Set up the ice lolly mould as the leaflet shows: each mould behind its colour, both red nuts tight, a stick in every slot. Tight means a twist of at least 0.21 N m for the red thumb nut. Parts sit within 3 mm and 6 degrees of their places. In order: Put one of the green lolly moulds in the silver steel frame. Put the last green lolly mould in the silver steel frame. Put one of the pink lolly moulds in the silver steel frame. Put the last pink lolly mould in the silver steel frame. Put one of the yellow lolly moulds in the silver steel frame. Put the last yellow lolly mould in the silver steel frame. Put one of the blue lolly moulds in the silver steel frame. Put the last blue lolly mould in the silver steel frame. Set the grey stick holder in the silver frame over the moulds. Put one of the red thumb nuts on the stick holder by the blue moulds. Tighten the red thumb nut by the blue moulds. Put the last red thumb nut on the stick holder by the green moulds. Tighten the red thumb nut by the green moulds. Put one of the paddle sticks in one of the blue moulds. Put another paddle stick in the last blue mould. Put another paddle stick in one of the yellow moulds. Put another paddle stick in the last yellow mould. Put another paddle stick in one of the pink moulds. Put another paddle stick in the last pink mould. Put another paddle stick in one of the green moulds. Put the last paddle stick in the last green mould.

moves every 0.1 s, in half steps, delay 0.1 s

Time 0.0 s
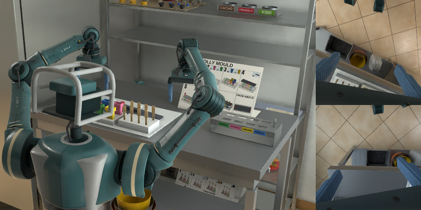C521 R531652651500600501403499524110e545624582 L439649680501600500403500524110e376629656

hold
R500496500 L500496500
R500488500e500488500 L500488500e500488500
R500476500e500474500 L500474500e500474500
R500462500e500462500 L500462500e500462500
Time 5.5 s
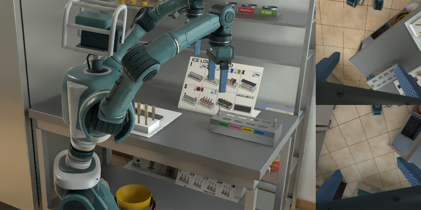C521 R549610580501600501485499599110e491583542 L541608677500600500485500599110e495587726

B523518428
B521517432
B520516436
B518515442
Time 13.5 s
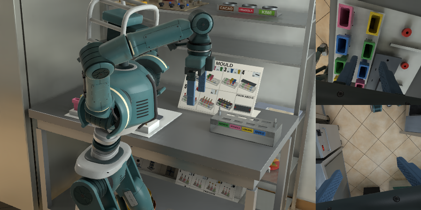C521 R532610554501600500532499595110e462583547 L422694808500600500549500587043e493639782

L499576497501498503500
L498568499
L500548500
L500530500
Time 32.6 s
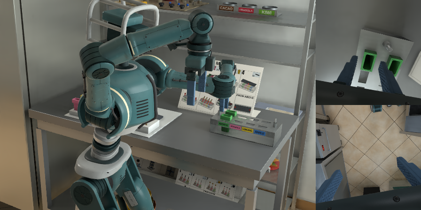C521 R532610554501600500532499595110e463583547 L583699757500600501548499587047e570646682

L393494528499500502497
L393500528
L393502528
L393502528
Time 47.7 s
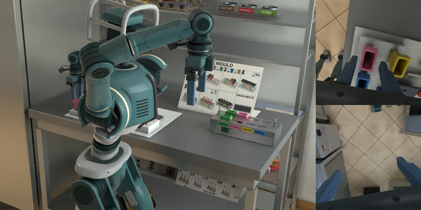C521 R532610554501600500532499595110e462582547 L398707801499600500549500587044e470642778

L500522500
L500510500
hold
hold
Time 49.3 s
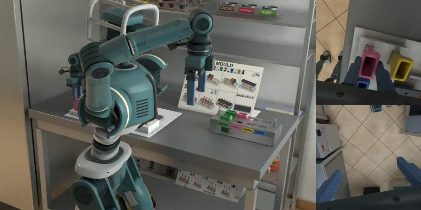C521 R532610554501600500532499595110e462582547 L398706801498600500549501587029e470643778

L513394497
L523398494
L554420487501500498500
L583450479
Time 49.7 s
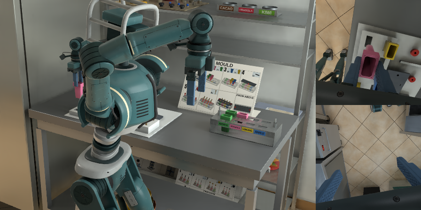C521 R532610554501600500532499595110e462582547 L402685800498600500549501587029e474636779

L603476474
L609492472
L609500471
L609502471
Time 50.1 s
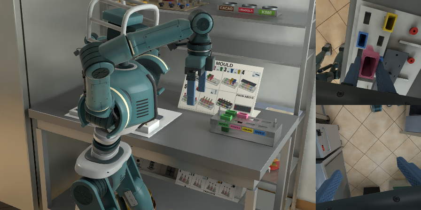C521 R532610554501600500532499595110e462582547 L423681795498600501548500588029e494636782

L609502471
L609500471
L609500471
L609500471e596536462
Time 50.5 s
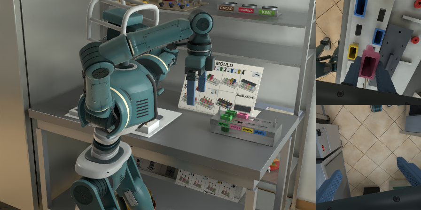C521 R532610554501600500532499595110e462582547 L446681789498600501548500587029e517641780

L609502471
L609502471
L609500471e599510434
L609500471e597488424
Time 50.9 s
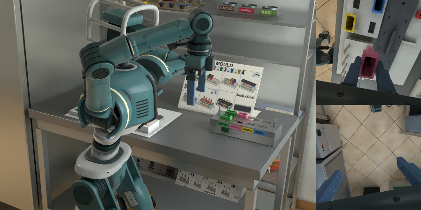C521 R532610554501600500532499595110e463583547 L468681783498600501548500587029e537648770

L611500472e595468412
L609500471e592458399
L609500471498500499500e585442382
L608500470e569448378
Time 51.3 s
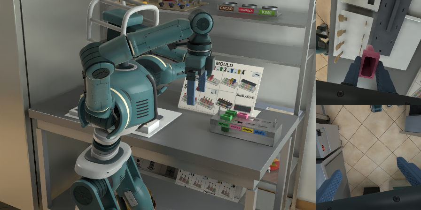C521 R532610554501600500532499595110e463583547 L491681777498600501548500588029e558643751

L608498470e557458372
L609498472e541478377
L609500472
L607500472
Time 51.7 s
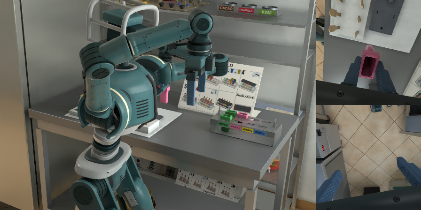C521 R532610554501600500532499595110e462583547 L514681771498600500548500588029e570635725

L608500470e509488386
L609500471e499480396
L609498472499500497500e496496412
L607500472
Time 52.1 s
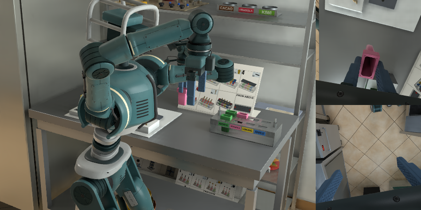C521 R532610554501600500532499595110e463583547 L537681765499600501548500587029e573634701

L609500472
L608500470
L607498472
L607500472
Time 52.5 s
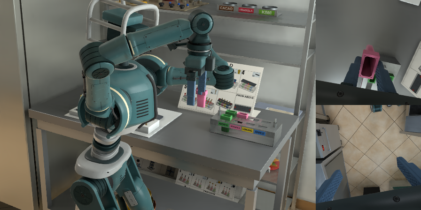C521 R532610554501600500532499595110e462582547 L560681759499600501548500587029e571637687

L607500472
L607500472
L606498473
L603500474
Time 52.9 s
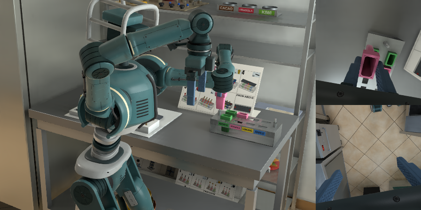C521 R532610554501600500532499595110e462582547 L582681753499600501548500588029e569638680

L592500478
L574502482
L548506491
L524512497
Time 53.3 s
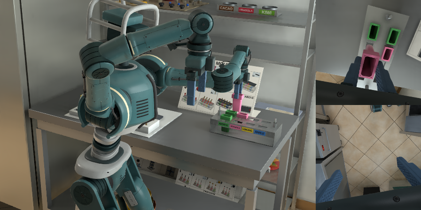C521 R532610554501600500532499595110e462582547 L601682748500600501549500587029e569638681

L507510499
hold
hold
hold
L499512502
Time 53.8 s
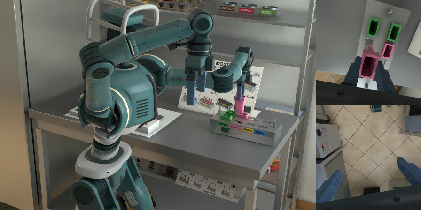C521 R532610554501600500532499595110e462582547 L602683748500600501548499588029e569639681

L499530502
L499554502
L500572500
L500582500
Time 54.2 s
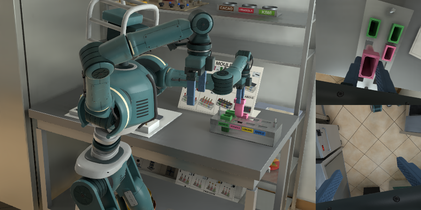C521 R532610554501600500532499595110e462582547 L602689748500600501548500587029e569642681

L500582500
L500570500
L500556500
L500538500
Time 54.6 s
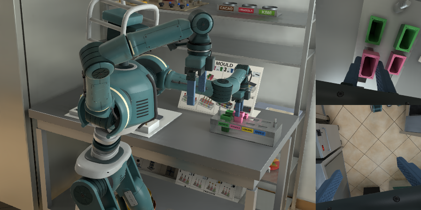C521 R532610554501600500532499595110e462582547 L602706748500600500548500587029e569650681

L500522500
L500510500
L500506500500500500514
L500502500500500500513
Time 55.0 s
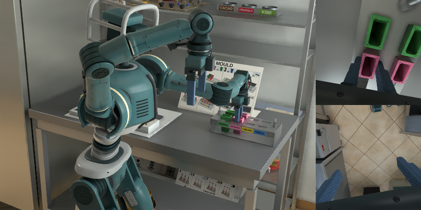C521 R532610554501600500532499595110e462582547 L602711748500600500549500587029e568653681

hold
hold
L500500500
hold
hold
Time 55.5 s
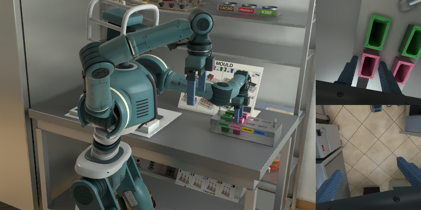C521 R532610554501600500532499595110e462582547 L602711748500600500549500587042e568653681

L500484500
L497464501
L480438508
L459426515500500500505
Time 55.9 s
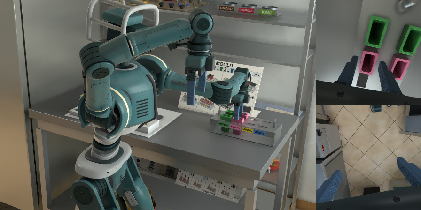C521 R532610554501600500532499595110e462582547 L601707748500600500549500587042e569652680

L429446524
L405478532
L393496537499500502497
L392500539
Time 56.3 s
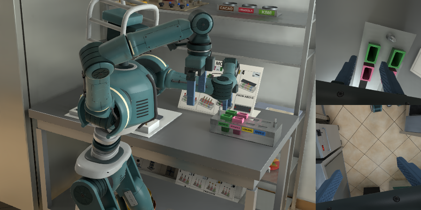C521 R532610554501600500532499595110e462582547 L582697755500600500549500587044e569647681

L390502538
L390502538
L390500538
L390500538
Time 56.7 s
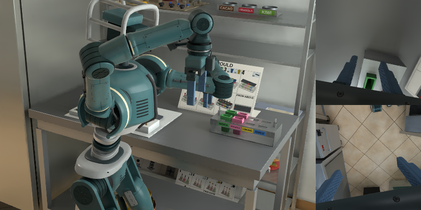C521 R532610554501600500532499595110e462582547 L562697762500600500549500587044e571647686

L392500539
L392502539502500501500e506512580
L392502539e503514587
L393500537
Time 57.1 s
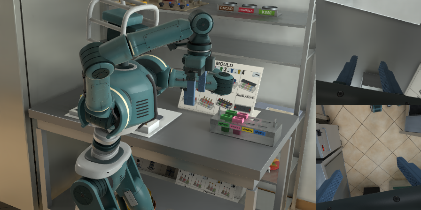C521 R532611554501600501532499595110e462583547 L539697770500600500548500587044e573648701

L390500538
L390500538
L392500539
L392500539
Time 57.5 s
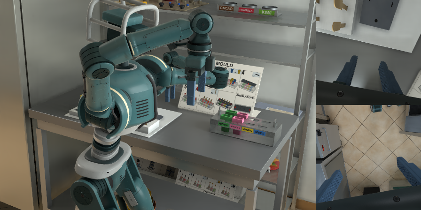C521 R532610554501600500532499595110e462583547 L516697778500600500548500587044e571649723

L390502538
L390500538e443504608
L392500539
L392500539
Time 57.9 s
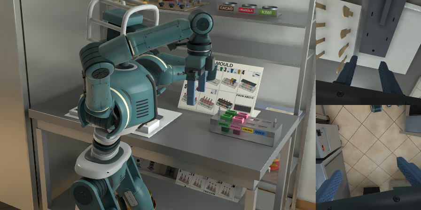C521 R532610554501600501532499595110e462583547 L494697786499600500549500587044e561648746

L393500537
L393500537
L390500538
L390500538
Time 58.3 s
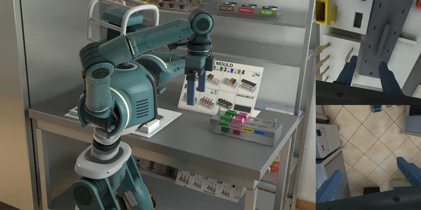C521 R532610554501600501532499595110e462583547 L471697794499600500549501587044e544646766

L390500538
L393500537
L393500537
L392500539
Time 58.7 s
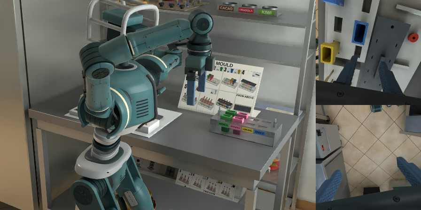C521 R532610554501600501532499595110e462583547 L448697802500600499549501587044e522643778

L392500539
L392502539501500503500
L392502539
L395500538
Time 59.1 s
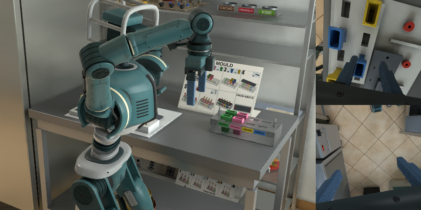C521 R532610554501600501532499595110e462583547 L425697810499600499549501587044e499640782

L408506534
L428514526
L460520517
L484520510
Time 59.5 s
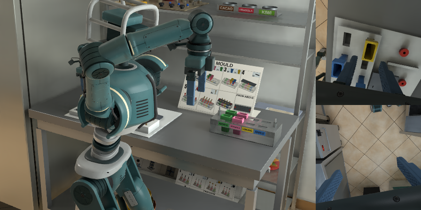C521 R532610554501600501532499595110e462583547 L407699816499600499549501587044e475641780

L499514506
hold
hold
L500500500
L500502500
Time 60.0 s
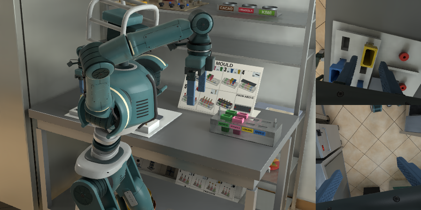C521 R532610554501600500532499595110e462583547 L407701817498600500549501587044e472642779

L502512501
L502524501
L502536501
L500542500
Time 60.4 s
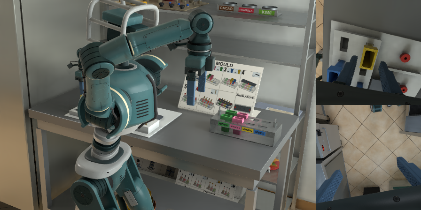C521 R532610554501600500532499595110e462583547 L407705817498600500549501587044e472643779

L500536500
L500522500
L498510499
hold
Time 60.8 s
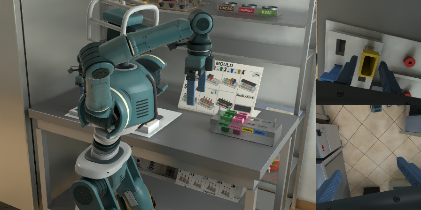C521 R532610554501600500532499595110e462583547 L407711817498600500549501587044e471645779

L500500500
L502498501500500500479
L500500500
hold
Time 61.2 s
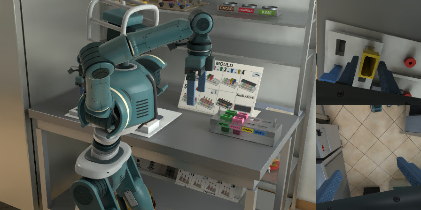C521 R532610554501600500532499595110e462583547 L407711817498600500549501587035e471646779

hold
hold
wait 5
L500484500
L500462500
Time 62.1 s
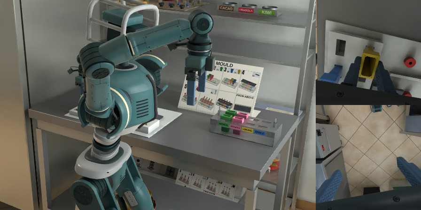C521 R532610554501600500532499595110e462583547 L407711817499600500549501587029e471646779

L504430500
L511404497
L531396491
L552404486
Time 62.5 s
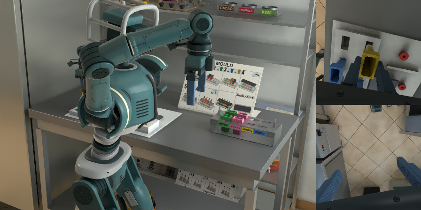C521 R532610554501600500532499595110e462583547 L408698816498600500549501587029e474640779

L578428479
L597450473
L608476470
L613490468
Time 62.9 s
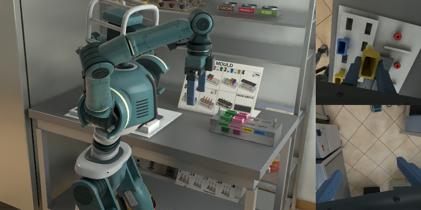C521 R532610554501600500532499595110e462583547 L422682812498600501549500587029e492636782

L614498466499500497500
L613502468
L613502468
L614500466e603534461
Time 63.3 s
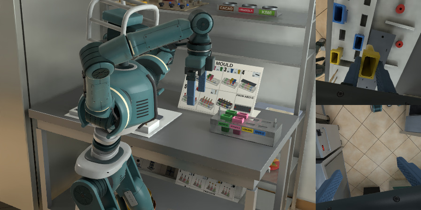C521 R532610554501600500532499595110e462583547 L446681806498600501549500587029e516641780

L614500466e597538455
L614502466e594530447
L613502468e595514438
L614502466e596492428
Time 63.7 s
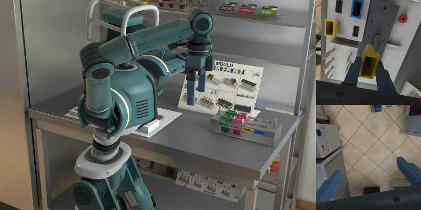C521 R532610554501600500532499595110e463583547 L469681799498600501549500587029e536648771

L616502467e597474415
L614500466e589456409
L611498467498500499500e579448399
L610498469e567454395
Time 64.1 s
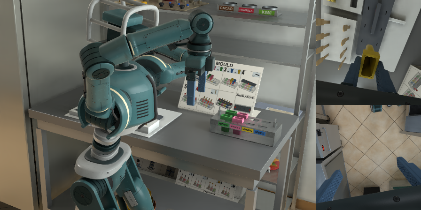C521 R532610554501600500532499595110e463583547 L493681792499600501549500587029e556643753

L613500468e557476392
L613500468e544470392
L611500467e533476396
L611498467e526496401
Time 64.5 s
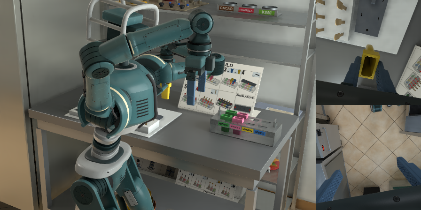C521 R533610554501600500532499595110e462582547 L517681785499600501548500587029e568636731

L611498467
L613500468
L611500467
L611498467
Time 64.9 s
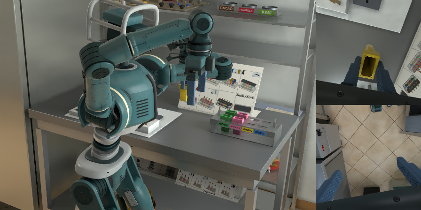C521 R532610554501600500532499595110e462582547 L540681778499600501548500587029e573636711

L613500468
L611500467e495490448
L611500467e493476456
L611498467
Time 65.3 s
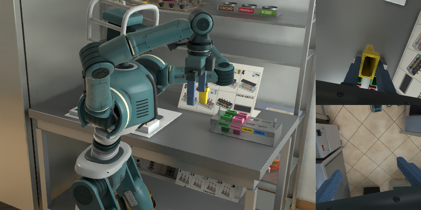C521 R532610554501600500532499595110e463583547 L566681771499600501549500587029e572635695

L612498470
L610500469
L611500467
L611500467
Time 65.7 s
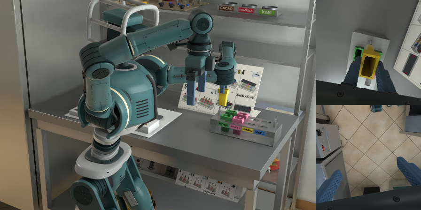C521 R532610554501600500532499595110e462583547 L587681765499600501548500587029e572635692

L612500470
L609500471
L594500474
L578500479
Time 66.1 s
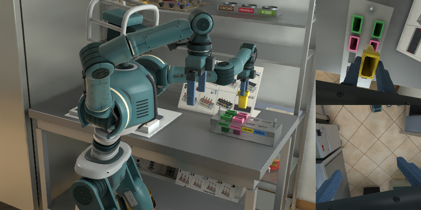C521 R532610554501600500532499595110e462583547 L610681758499600501549500587029e572635694

L551506488
L528512494
L509510500
L502504501
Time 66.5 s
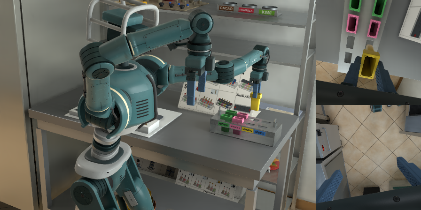C521 R532610554501600500532499595110e462583547 L623683754500600501549499587029e573635698

hold
hold
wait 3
L501498503
hold
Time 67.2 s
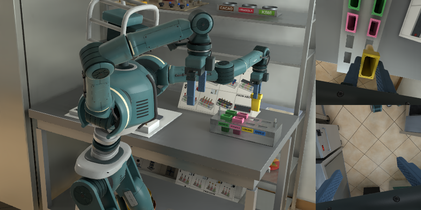C521 R532610554501600500532499595110e462583547 L623683754500600501549499587029e573636698

hold
hold
L501514498
L501530498
L500554500
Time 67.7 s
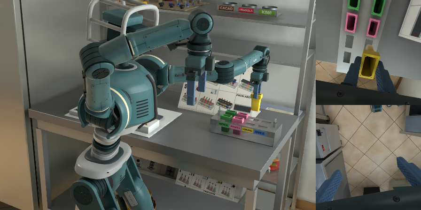C521 R532610554501600500532499595110e462583547 L623685755500600501549499587029e573637699

L502574501
L502584501
L500584500
L499570502500500500500
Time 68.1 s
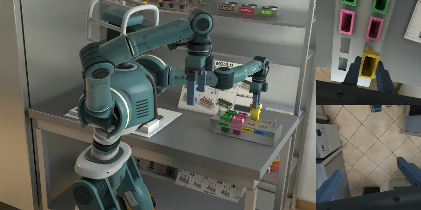C521 R532610554501600500532499595110e462583547 L623698755500600501549499587029e573643698

L500558500
L500538500
L500522500
L500510500
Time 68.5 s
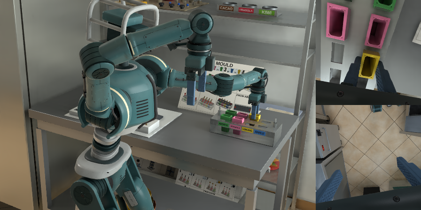C521 R532610554501600500532499595110e462583547 L623711755500600501549500587029e573650699

L500506500500500500514
L500502500500500500513
hold
L500500500
